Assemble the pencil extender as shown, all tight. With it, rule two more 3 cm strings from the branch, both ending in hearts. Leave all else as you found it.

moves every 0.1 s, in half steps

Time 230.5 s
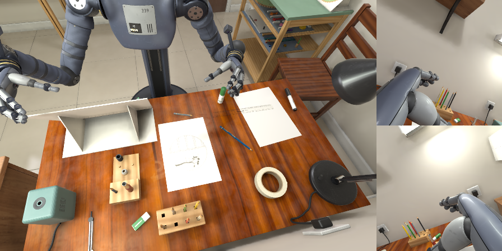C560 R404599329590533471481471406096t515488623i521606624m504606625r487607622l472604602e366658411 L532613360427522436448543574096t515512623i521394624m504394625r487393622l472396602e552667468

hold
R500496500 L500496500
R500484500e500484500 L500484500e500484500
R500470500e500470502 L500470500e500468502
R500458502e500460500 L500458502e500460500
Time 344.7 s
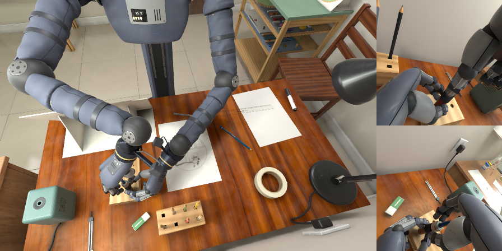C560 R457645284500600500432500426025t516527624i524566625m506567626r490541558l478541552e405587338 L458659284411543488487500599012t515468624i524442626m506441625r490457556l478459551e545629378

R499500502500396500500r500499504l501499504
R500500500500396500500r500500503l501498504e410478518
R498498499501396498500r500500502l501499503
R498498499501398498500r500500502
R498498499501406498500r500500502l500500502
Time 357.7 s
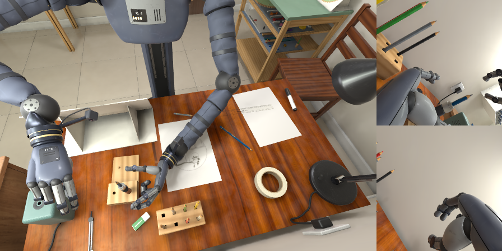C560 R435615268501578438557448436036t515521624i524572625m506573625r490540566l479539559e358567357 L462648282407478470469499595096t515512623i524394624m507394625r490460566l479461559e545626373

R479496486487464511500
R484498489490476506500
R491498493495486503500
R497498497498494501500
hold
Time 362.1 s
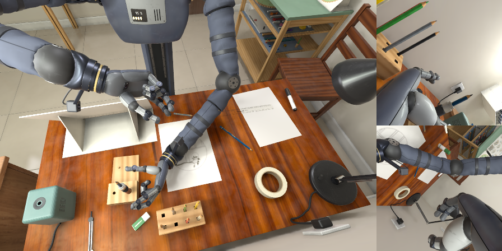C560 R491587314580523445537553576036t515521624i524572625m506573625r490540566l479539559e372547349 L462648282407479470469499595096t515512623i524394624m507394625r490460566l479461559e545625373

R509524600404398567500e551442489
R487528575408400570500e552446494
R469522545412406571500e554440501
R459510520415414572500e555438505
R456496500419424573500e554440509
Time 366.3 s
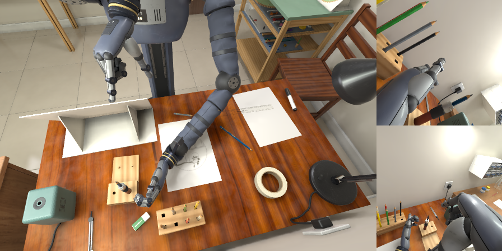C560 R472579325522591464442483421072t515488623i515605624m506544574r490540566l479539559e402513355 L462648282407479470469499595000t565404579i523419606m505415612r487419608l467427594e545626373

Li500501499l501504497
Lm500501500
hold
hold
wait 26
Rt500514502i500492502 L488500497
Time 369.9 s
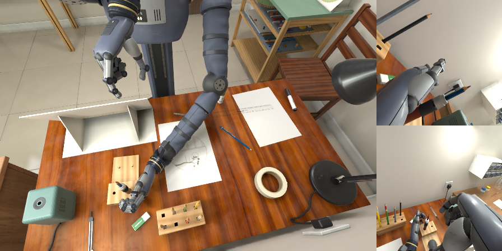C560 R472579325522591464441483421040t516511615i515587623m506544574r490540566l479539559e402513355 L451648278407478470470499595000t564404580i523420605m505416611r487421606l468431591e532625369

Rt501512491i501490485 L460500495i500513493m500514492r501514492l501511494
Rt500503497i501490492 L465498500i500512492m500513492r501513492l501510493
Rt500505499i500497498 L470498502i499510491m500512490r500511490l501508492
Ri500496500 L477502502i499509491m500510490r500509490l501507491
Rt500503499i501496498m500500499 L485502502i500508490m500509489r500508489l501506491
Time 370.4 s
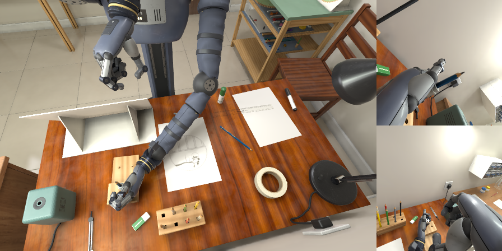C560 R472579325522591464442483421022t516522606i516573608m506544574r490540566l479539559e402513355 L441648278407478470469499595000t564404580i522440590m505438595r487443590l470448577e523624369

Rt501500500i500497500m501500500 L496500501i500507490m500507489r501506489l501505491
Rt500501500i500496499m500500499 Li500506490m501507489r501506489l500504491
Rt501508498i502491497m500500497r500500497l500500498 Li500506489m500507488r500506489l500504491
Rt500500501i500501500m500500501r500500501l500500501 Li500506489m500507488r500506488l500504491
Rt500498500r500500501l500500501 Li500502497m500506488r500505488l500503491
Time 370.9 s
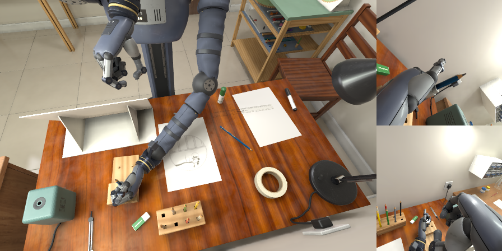C560 R472579325522591464442483421013t517527605i518566606m506544572r490540564l478539558e402513355 L441648278407479470469499595000t565404580i522449576m505449578r488452573l471454564e523624369

Rt500496501m500500502 Lm500500501r500500501l500500501
Li500500499m500499500r499500500l501500500
Lm500500499r500500499
Lm500500498r500500499l500500499
Li500500498m500500498r500500499
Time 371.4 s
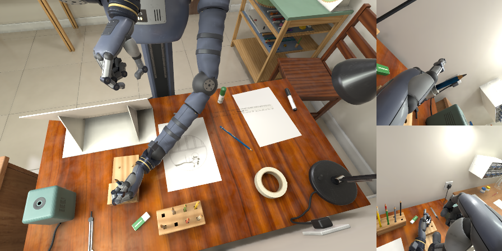C560 R472579325522591464442483421020t517523606i517571607m506544574r490540566l478539560e402513355 L441648278407478470469499595000t565405580i522450576m505450574r488454570l471455563e523624369

Lm500500498r500500499
Li500501497m500500497r500500498l500500499
Lr500500498
hold
Li500501497m500500497r500500497l500500499
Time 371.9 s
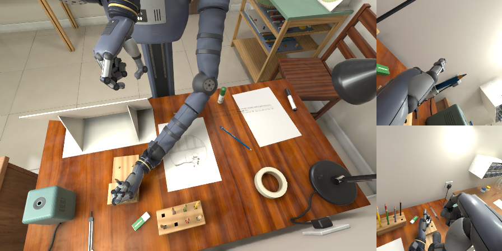C560 R472579325522591464442483421020t517523606i517571607m506544574r490540566l478539560e402513355 L441648278407479470469499595000t565405580i522450575m505451573r488454569l471455563e523624369

hold
hold
L500490500m500500497l500500499
L500478500m500500498e521498498
L502464501e528498497
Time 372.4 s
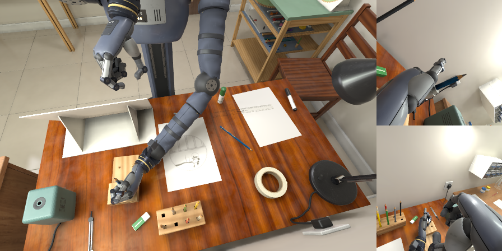C560 R472579325522591464442483421020t517523606i517571607m506544574r490540566l478539560e402513355 L441645278407479470469499595000t565405580i522451575m505451572r488454568l471456562e525624368

L501456502498500499500i500501497m500500497r500500497l500500499e529500500
L501452504491502495500
L500452508480506490500
L500462515465510484500m500500497r500500497l500500499
L498474520452512478500i500501497
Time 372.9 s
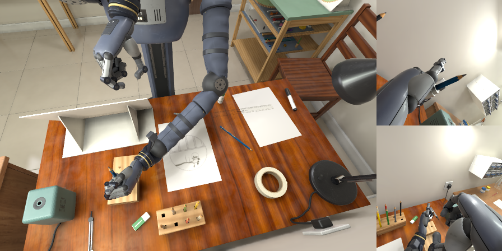C560 R472579325522591464442483421020t517523606i517571607m506544574r490540566l478539560e402513355 L441633281404482479475521595000t565405580i522451574m505452572r488455567l471456562e531622366

L499480525445514474500
L497478526443516474500m500500496l500500499
L497478526443516474500i500501496r500500497
L497476526443516474500
L497476524444516472500l500500499
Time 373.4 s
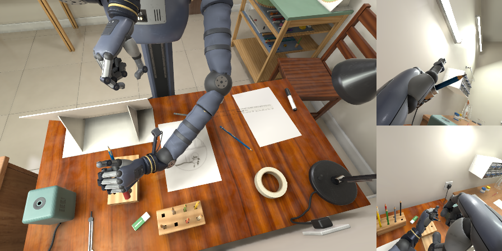C560 R472579325522591464442483421020t517523606i517571607m506544574r490540566l478539560e402513355 L440628289400502498500571570000t565405579i522452574m505453571r488456567l471456561e532614360

L499476525444516472500
L500474523443516474500e508454473
L498472520445516474500l500500499e508450473
L499468518445516474500e509448474
L500466516443516474500r500500497e511444474
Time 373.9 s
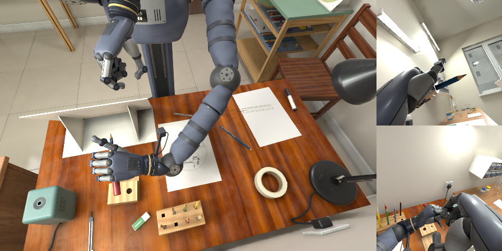C560 R472579325522591464442483421020t517523606i517571607m506544574r490540566l478539560e402513355 L440621295404528504528593522000t565405579i522453574m505453571r488456567l471457561e535601353

L501464513443514474500m500500496e513440477
L501464511445514474500l500500499
L502462509445516472500
L502460509444516472500
L503458505444516472500i500500498m500500498r500500499
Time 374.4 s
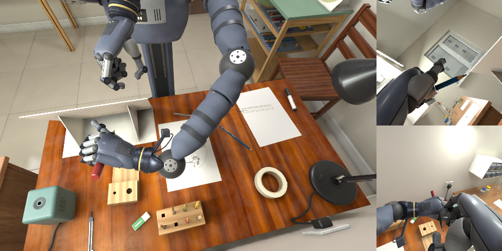C560 R472579325522591464442483421020t517523606i517571607m506544574r490540566l478539560e402513355 L441612297415552494551580467000t565405579i522453574m505453571r488456566l471457561e539584347

L504458501445516472500
L504456499445516474500i501500496m500499496r500499497
L504454499443516474500
L504456499445514472500
L505456497447514475500i500500498m500500498r500500499e499418504
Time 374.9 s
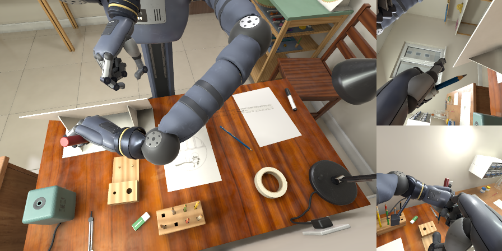C560 R472579325522591464442483421020t517523606i517571607m506544574r490540566l478539560e402513355 L443601296428564474558536427000t565405579i522453574m505453571r488456566l471457561e540562345

L505462497455512477500i500500497e496424507
L502470499462510481500i500500496m500499496r500500497
L502480501475508487500i500500497m500499497
L502488499486504492500
hold
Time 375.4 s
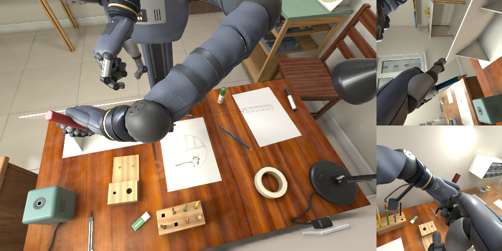C560 R472579325522591464442483421020t517523606i517571607m506544574r490540566l478539560e402513355 L444595295434564461555507417000t565405579i522453574m505454571r488456566l471457561e540548347

L500498500
L499498502500500500500
hold
hold
hold
B500500501
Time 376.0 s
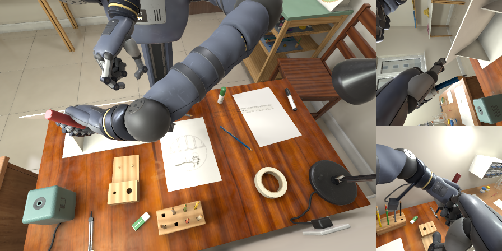C560 R472579325522591464442483421020t517523606i517571607m506544574r490540566l478539560e402513355 L444594295434564461555506417000t565405579i522453574m505454571r488456566l471457561e540548347

B500500504
B500500507
B500500509
L502500501 B500500511
B500500513
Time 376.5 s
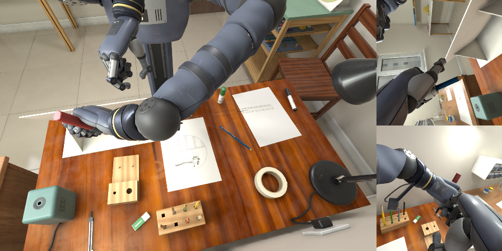C560 R476579325523591465444483419020t517523606i517571607m506544574r490540566l478539560e404513353 L448594294435564459558507419000t565405579i522453574m505454571r488456566l471457561e542548349

L500500500 B500500515
B500500516
B500500516
B500500516
B500500516
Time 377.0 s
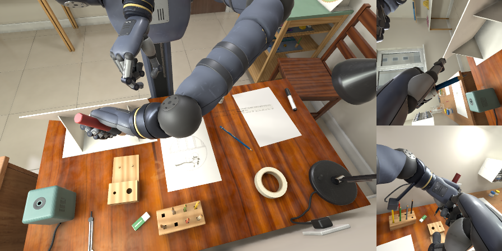C560 R483579326526591466449483416020t517523606i517571607m506544574r490540566l478539560e409513349 L457594293438564455563507422000t565405579i522453574m505454571r488456566l471457561e547548353

B500500516
B500500515
B500500513
B500500511
B500500509
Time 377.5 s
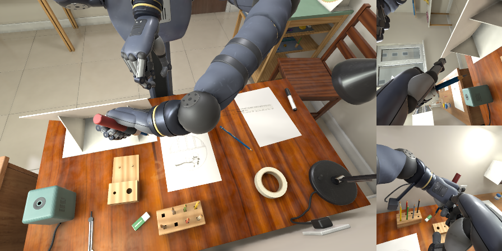C560 R489579327527591468454483413020t517523606i517571607m506544574r490540566l478539560e414513346 L465594292440564452566507426000t565405579i522453574m505454571r488456566l471457561e552548358

B500500506
B500500504
hold
B500500502
B500500503
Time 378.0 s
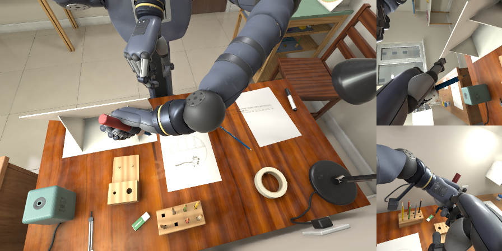C560 R490579327528591468455483412020t517523606i517571607m506544574r490540566l478539560e416513345 L467594292441564451567507426000t565405579i522453574m505454571r488456566l471457561e553548359

B500500506
B500500509
B500500511
B500500513
B500500515
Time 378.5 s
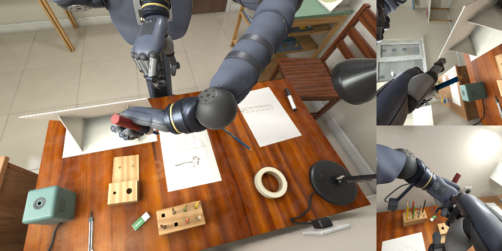C560 R495579328529591469458483411020t517523606i517571607m506544574r490540566l478539560e419513343 L473594292443564449570507429000t565405579i522453574m505454571r488456566l471457561e556548362

B500500516
B500500516
B500500516
B500500516
B500500516
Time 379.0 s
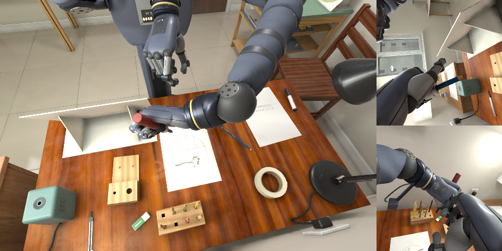C560 R502579330531591471464483408020t517523606i517571607m506544574r490540566l478539560e425513340 L482594293446564445575507434000t565405579i522453574m505454571r488456566l471457561e561548368

B500500515
B500500513
B500500512
B500500510
B500500507
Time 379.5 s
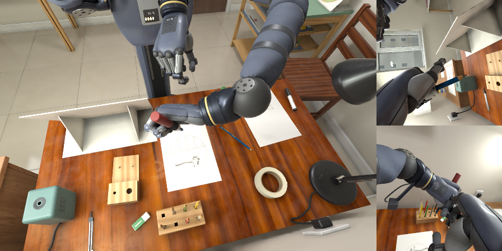C560 R507579331532591472468483407020t517523606i517571607m506544574r490540566l478539560e430513338 L489594294448564443578507437000t565405579i522453574m505454571r488456566l471457561e564548372

B500500505
hold
B500500501
B500500502
B500500505
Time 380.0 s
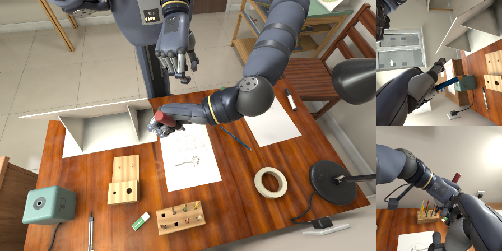C560 R508579332532591473469483406020t517523606i517571607m506544574r490540566l478539560e432513338 L490594294449564442578507438000t565405579i522453574m505454571r488456566l471457561e565548373

B500500508
B500500511
B500500513
B500500514
B500500515
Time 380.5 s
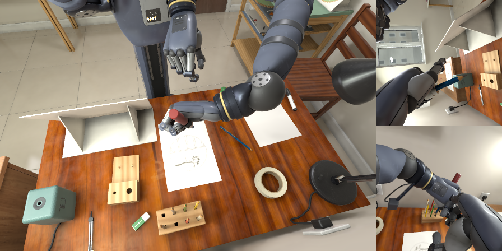C560 R512579333533591474473483405020t517523606i517571607m506544574r490540566l478539560e436513336 L496594295452564440581507441000t565405579i522453574m505454571r488456566l471457561e568548377

B500500516
B500500516
B500500516
B500500516
B500500515
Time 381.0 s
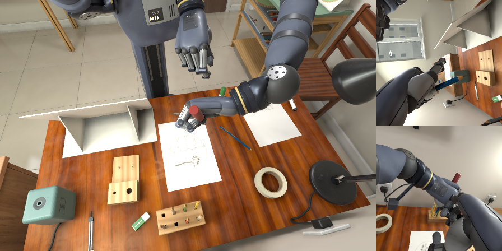C560 R519579337535591477479483404020t517523606i517571607m506544574r490540566l478539560e442513335 L506594297456564437585507447000t565405579i522453574m505454571r488456566l471457561e571548384

B500500514
B500500512
B500500510
B500500508
B500500506
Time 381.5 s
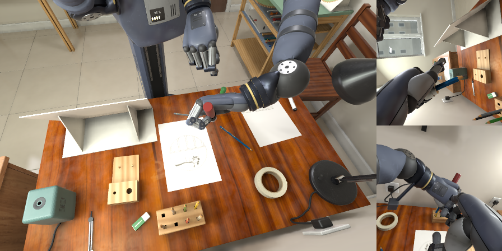C560 R524579339536591478483483403020t517523606i517571607m506544574r490540566l478539560e447513333 L512594298458564436587507450000t565405579i522453574m505454571r488456566l471457561e574548388

B500500504
hold
B500500502
B500500504
B500500507
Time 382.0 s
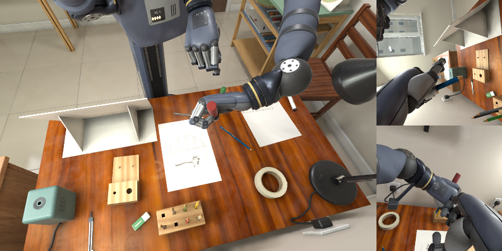C560 R525579339536591478485483403020t517523606i517571607m506544574r490540566l478539560e448513333 L513594299459564435587507452000t565405579i522453574m505454571r488456566l471457561e574548390

B500500509
B500500512
B500500514
B500500515
B500500515
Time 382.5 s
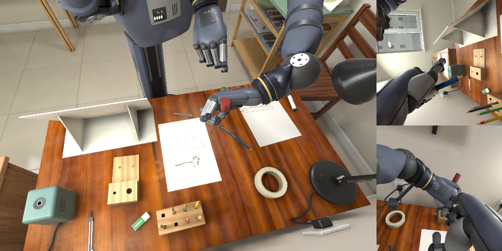C560 R530579342537591480490483402020t517523606i517571607m506544574r490540566l478539560e453513332 L520594301462564433590507456000t565405579i522453574m505454571r488456566l471457561e576548394

B500500516
B500500516
B500500516
B500500516
B500500515
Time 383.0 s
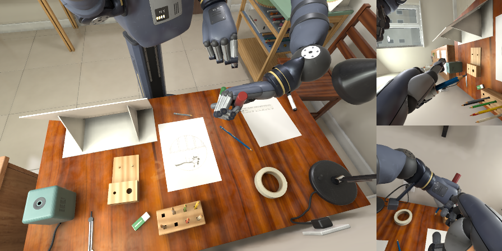C560 R536579346538591483496483402020t517523606i517571607m506544574r490540566l478539560e460513331 L529594305467564431592507462000t565405579i522453574m505454571r488456566l471457561e579548401

B500500513
B500500511
B500500509
B500500506
B500500504
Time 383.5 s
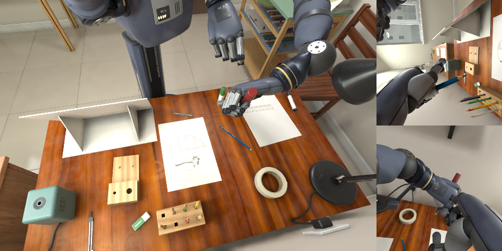C560 R539579349539591484499483401020t517523606i517571607m506544574r490540566l478539560e464513331 L534594307469564430593507465000t565405579i522453574m505454571r488456566l471457561e581548406

hold
B500500502
B500500503
B500500506
B500500509
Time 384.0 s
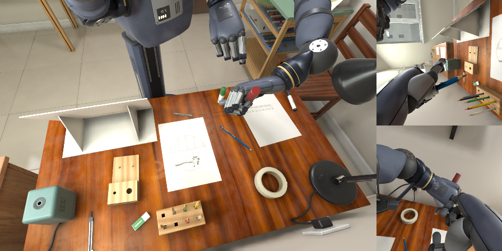C560 R540579350539591485501483401020t517523606i517571607m506544574r490540566l478539560e466513331 L536594308470564429594507466000t565405579i522453574m505454571r488456566l471457561e581548407

B500500511
B500500512
B500500514
B500500516
B500500516
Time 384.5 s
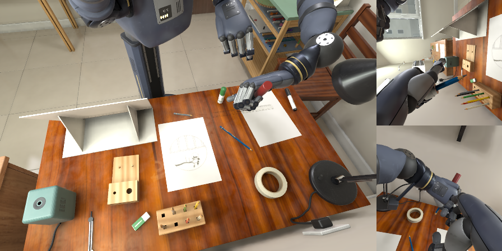C560 R545579353540591487506483402020t517523606i517571607m506544574r490540566l478539560e471513331 L542594312474564428596507471000t565405579i522453574m505454571r488456566l471457561e582548413

B500500516
B500500516
B500500516
B500500515
B500500514
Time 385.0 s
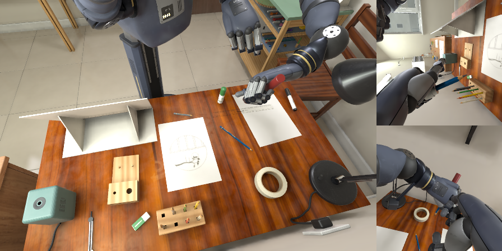C560 R550579358541591489512483402020t517523606i517571607m506544574r490540566l478539560e478513331 L550594316478564426597507477000t565405579i522453574m505454571r488456566l471457561e584548420

B500500512
B500500510
B500500508
B500500505
B500500503
